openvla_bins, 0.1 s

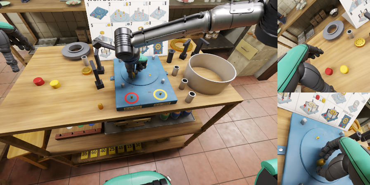R -26 -83 535, -3 64 77, 33 -72 61, 24, tips 15 27 125, 24 66 125, 6 66 125, -10 40 63, -22 39 57. L -380 -118 391, -2 63 78, 18 77 -61, 96, tips 15 12 123, 21 -106 124, 4 -106 125, -13 -107 122, -28 -104 102. Base. Head -10 42. Camera 421, 3 -62 -78

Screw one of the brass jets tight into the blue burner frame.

127 128 128 129 102 96 64 128 128 128 128 128 128 128 128 128 128 128 129 129 128 129 128 128 128 128 128 128 255 128 128 128 128 128 128 128 128 128 128 128 128 128 128 128 128 128 128 128 128
